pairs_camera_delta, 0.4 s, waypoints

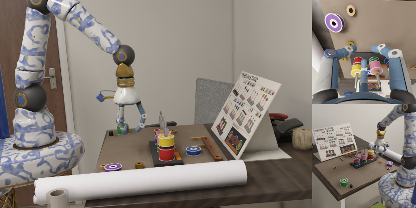R -93 85 1203, 5 98 20, 43 -21 88, 41, tips 0 -29 147, 25 14 146, -25 14 147. Base. Camera 449, -5 -98 -20

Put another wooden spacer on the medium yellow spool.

position x=-87 y=+97 z=-31 rotation rx=-0.2 ry=+0.0 rz=+0.3 thumb thumb_x=+0 thumb_y=+0 thumb_z=+0 index index_x=+0 index_y=+0 index_z=+0 middle middle_x=+0 middle_y=+0 middle_z=+0 | base forward=+0 left=+0 turn_left=+0.0
